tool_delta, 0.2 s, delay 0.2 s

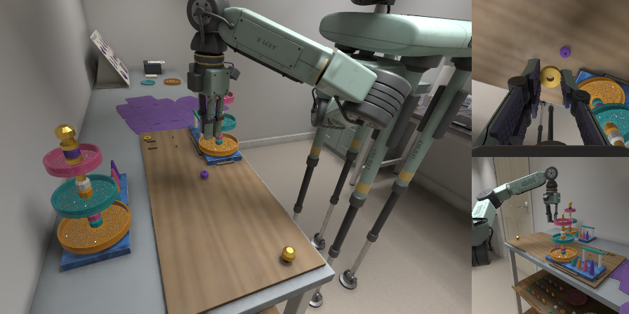R -50 258 538, 0 100 -1, -67 1 74, 23. Base. Camera 450, 4 53 85, 100 -7 0

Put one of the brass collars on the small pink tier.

R436558447500499500490 B500500500
